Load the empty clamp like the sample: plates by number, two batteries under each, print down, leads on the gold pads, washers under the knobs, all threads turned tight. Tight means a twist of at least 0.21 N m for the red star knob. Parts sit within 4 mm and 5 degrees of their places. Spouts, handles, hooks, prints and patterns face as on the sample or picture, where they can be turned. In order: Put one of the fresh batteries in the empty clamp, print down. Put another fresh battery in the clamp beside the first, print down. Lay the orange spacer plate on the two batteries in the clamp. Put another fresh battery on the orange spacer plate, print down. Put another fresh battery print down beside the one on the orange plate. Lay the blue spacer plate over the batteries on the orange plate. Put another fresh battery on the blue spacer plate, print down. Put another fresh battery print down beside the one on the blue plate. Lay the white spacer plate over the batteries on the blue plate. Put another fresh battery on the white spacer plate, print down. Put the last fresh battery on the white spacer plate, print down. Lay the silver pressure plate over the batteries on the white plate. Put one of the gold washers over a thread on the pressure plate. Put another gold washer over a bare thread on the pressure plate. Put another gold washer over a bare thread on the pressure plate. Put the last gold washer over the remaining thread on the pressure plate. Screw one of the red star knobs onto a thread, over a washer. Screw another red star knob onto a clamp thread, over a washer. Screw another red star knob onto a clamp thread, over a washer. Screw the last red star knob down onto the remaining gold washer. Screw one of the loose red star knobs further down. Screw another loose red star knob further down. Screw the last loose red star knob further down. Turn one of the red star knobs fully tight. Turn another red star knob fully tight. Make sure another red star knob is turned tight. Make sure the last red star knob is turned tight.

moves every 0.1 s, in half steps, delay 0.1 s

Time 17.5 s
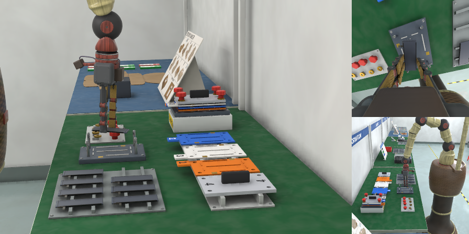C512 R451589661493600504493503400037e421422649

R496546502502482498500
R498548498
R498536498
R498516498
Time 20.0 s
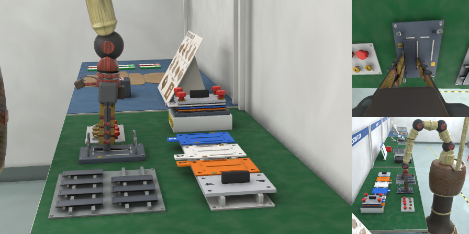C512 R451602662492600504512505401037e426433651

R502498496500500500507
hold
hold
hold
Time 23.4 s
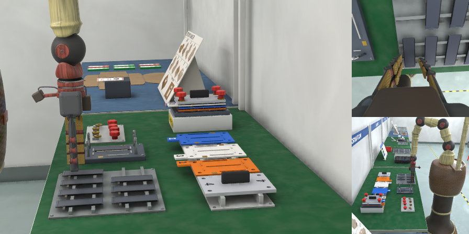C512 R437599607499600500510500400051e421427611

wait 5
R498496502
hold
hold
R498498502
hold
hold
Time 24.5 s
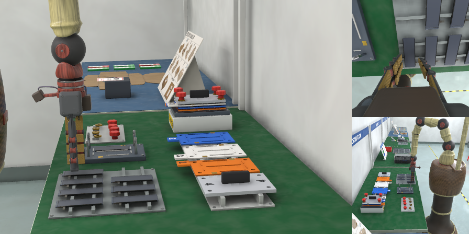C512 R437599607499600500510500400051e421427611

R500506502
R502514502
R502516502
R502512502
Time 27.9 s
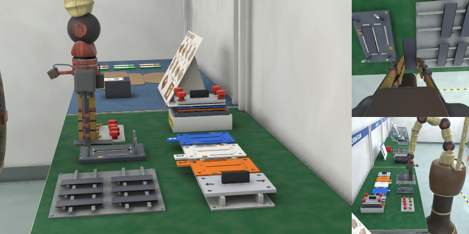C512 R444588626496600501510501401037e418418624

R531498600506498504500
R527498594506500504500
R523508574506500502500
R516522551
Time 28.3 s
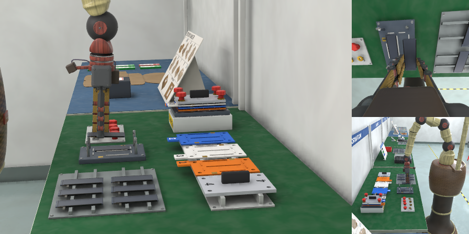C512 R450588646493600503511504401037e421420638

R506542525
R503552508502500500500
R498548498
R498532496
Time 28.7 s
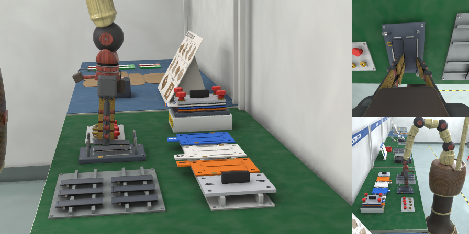C512 R452597652492600504511505401037e425427643

R496514498
hold
hold
hold
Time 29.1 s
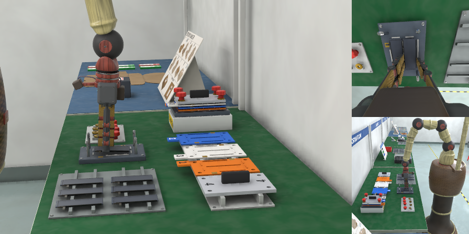C512 R452600652492600505511505401037e427431643

R500498498
hold
R500498496
hold
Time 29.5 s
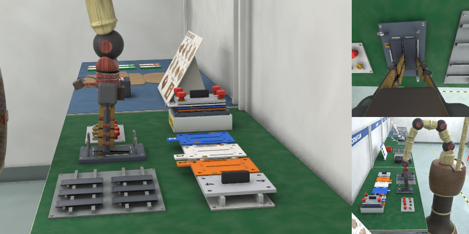C512 R452601652492600505511506401037e428432643

R500496496
hold
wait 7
R496496498
hold
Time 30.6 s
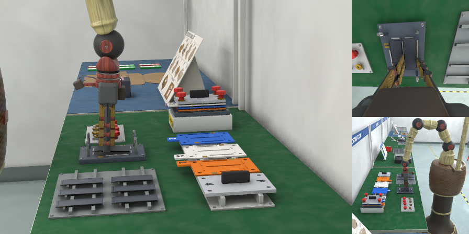C512 R452600651492600505511506401037e428432643

hold
hold
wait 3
R498502500
R498506500
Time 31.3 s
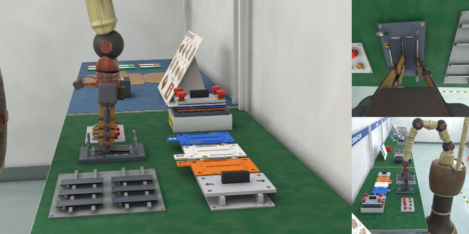C512 R452600651492600505511506401037e427432643

R498506498
R500502498
R500500496
R502498494500500500510
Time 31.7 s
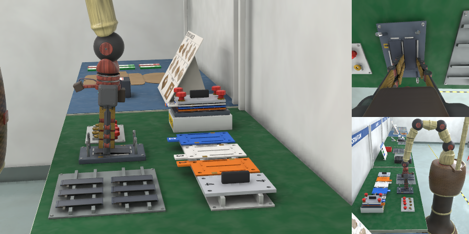C512 R452602651492600505511506401037e428433643

R502498494500500500507
hold
R500498498
hold
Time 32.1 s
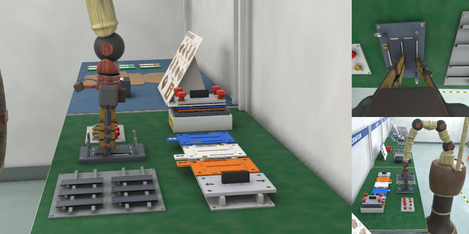C512 R453602651492600505512505401040e428433643

hold
hold
hold
R498488498
R498476498500500500540
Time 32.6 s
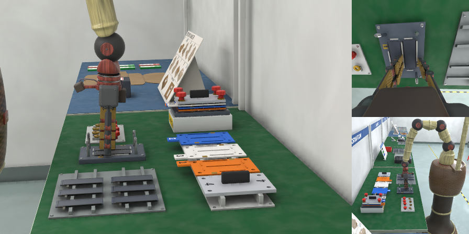C512 R453602651492600504511505401045e428433643

R500454498500500500540
R500438498502500500540
R504442496502500500540
R513460489500500500540
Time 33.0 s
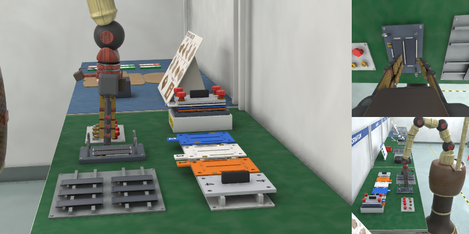C512 R453593651493600505511506401055e425426642

R536480476500500500540
R561492464500500500540
R582498450498500500540
R594498442498500498540
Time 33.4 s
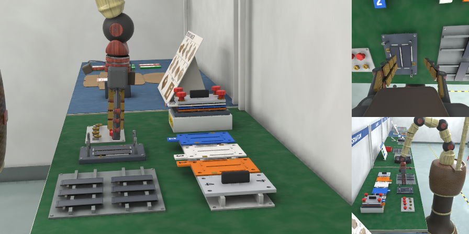C512 R462589646492600505512506401090e425424638

R597498439498502496534
R594496440
R596496441496500496500
R596496441496500496500
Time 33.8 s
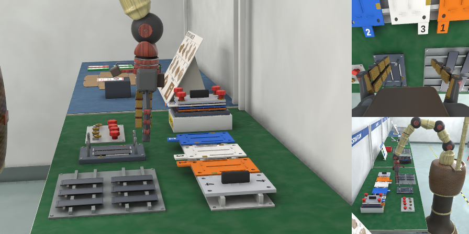C512 R482589634494600504511505401124e432429631

R598498441496500494500
R598498441496500494500
R596498441496500494500
R596498441496500496500
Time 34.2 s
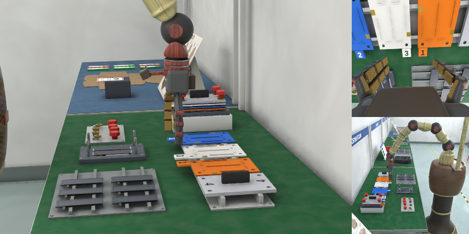C512 R503590621496600502511502401128e438437624

R596502441496500496500
R594510444
R580528451498500496500
R561544462
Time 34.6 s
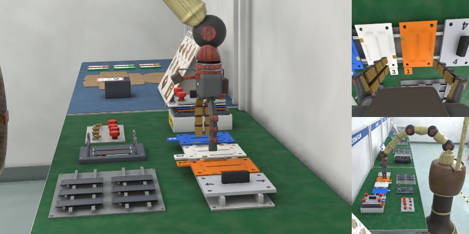C512 R523591609498600500511501401128e445449618

R534546478
R515534491
R502516500
hold
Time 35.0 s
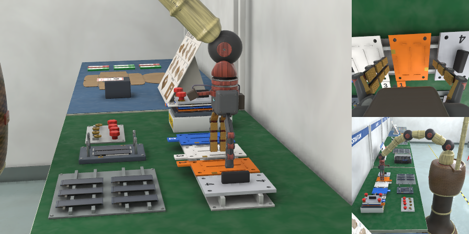C512 R530600605498600500511500401128e450463615

hold
hold
hold
R498498504
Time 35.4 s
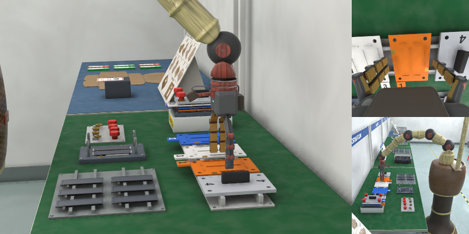C512 R530600605499600500511500401128e450463615

hold
hold
R498496502
hold
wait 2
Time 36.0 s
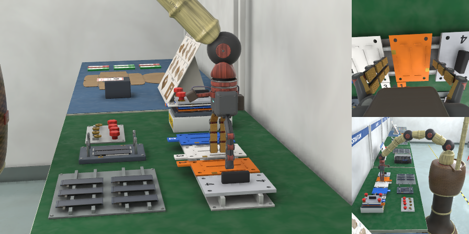C512 R530601606499600500511500401128e450464616

hold
hold
hold
hold
R496494500
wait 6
R496502498
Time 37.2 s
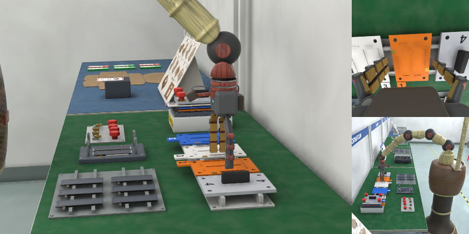C512 R530600605499600500511500401128e450463616

R494508496
R494512496
R498510498
R498506500
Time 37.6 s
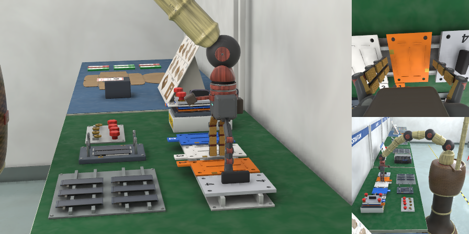C512 R530603605499600500511500401128e450465615

R498502502
hold
R498496502500500500478
hold
hold
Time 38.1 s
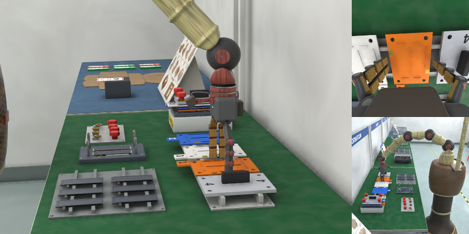C512 R530604605499600500511500401128e450466615

hold
hold
hold
hold
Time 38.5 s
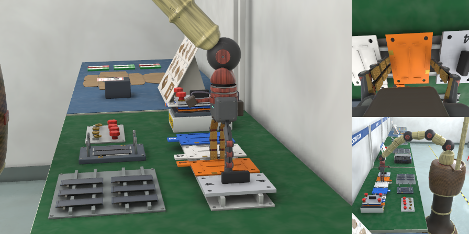C512 R530604605499600500511500401116e450466615

hold
hold
hold
R498486502
R498474502
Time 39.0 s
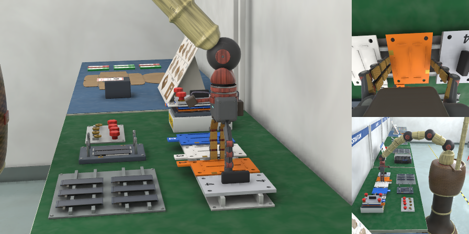C512 R530604605499600500511500401116e450466615

R498450502
R492436503
R475442514
R456464529
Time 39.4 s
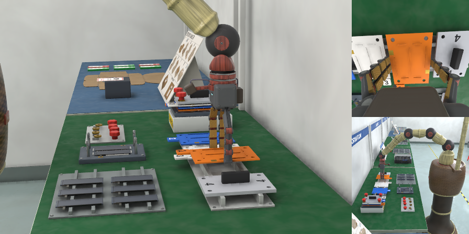C512 R529594605500600500511500401116e449459615

R432484547
R418492560
R405496567
R401494569
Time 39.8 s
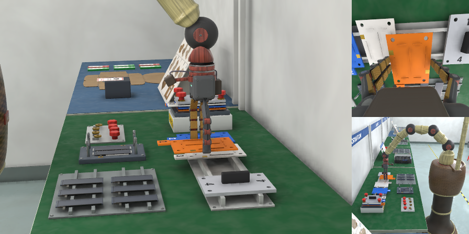C512 R515592615500600500511500401116e444447620

R401494569
R401496569
R403498569
R403496567
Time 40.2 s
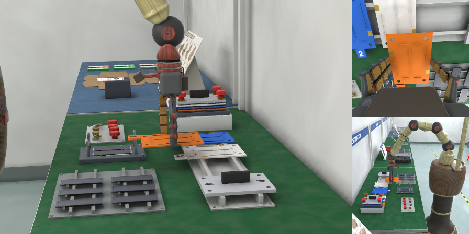C512 R495592629500600500511500401116e437436628

R403496567
R401496567
R401496567
R403496565
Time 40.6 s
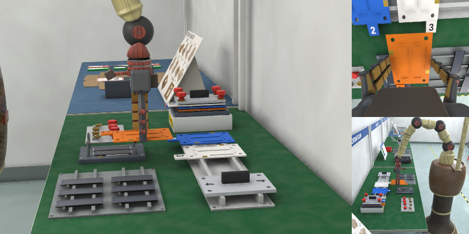C512 R475592643500600500511500401116e430429637

R409496562
R420498553
R445500536
R467504520
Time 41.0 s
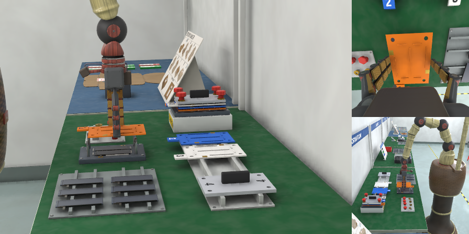C512 R457592656499600500511500401116e423425647

R487504507
R496504500
R498502498
hold
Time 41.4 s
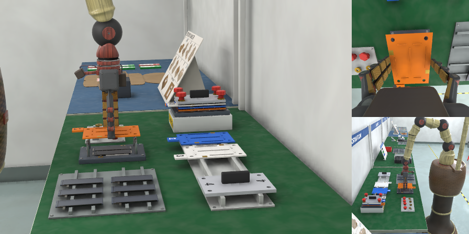C512 R455593658499600500511500401116e423425649

hold
hold
hold
hold
R500496496
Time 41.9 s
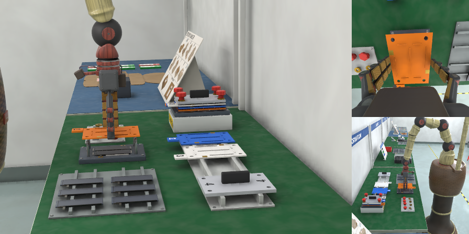C512 R455594658499600500511500401116e423426649

hold
R500496496
hold
hold
hold
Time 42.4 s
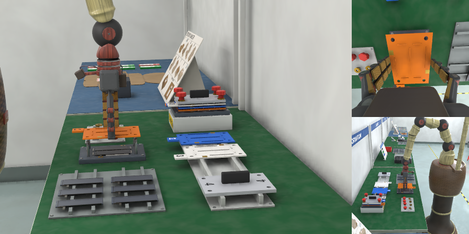C512 R455594657499600500511500401116e423426649

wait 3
R498500498
R498502498
R498504498
R498504498
R498506498
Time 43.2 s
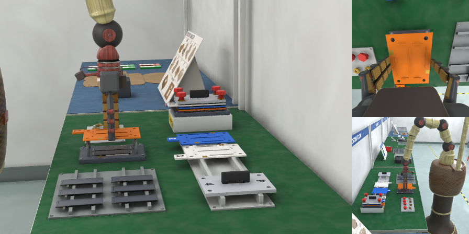C512 R455595657499600500511500401116e423426649

R498504498
R498502498
hold
hold
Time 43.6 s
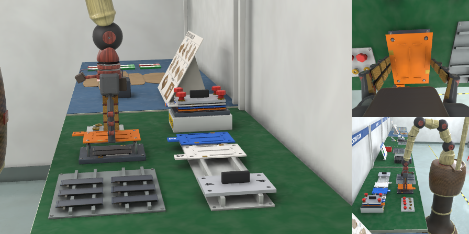C512 R455596657499600500511500401116e424428649

hold
R498504498
R496514498
R496516498
R498512498
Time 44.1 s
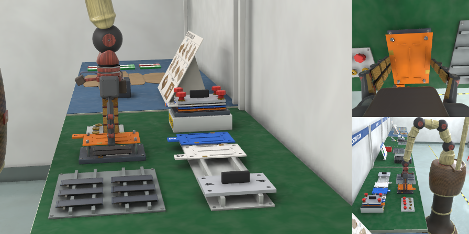C512 R455599657499600500511500401116e425429649

hold
R498500498
hold
R498496498
R498498498
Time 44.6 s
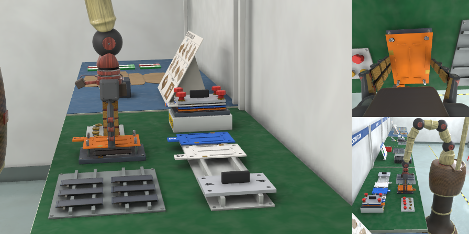C512 R455600657499600500511500401116e426431649

R498506498
R498516498
R498522498
R498522498
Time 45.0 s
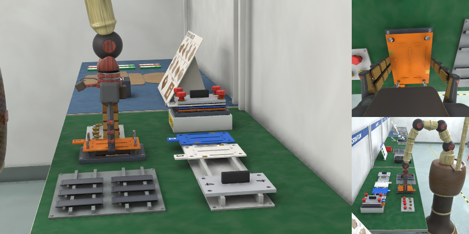C512 R455603657499600500511500401116e427433649

R498518498
R498508498
R498500498
hold
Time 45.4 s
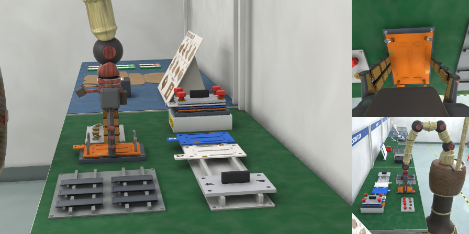C512 R455606657499600500511500401116e428436650

hold
R498500498498498500511
hold
R498500498500500500500
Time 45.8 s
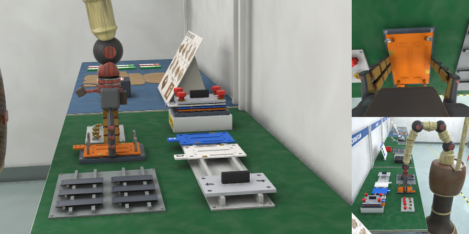C512 R455606657499600500512500401116e429436650

hold
hold
hold
hold
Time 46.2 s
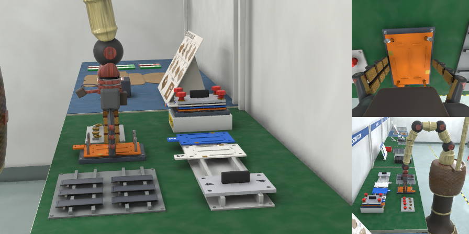C512 R455606657499600500512500401127e429437650

hold
R498490500
R498478500
R498452498
R500432496500502500460
